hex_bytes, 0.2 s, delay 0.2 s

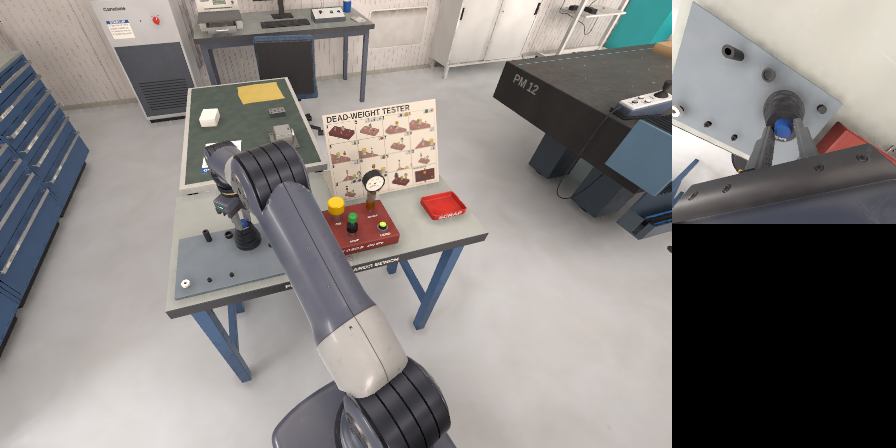R -272 646 612, -1 100 0, 41 0 91, 30. Camera 1552, 0 73 68, 100 0 0

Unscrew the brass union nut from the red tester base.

8088017A1800800800AD2
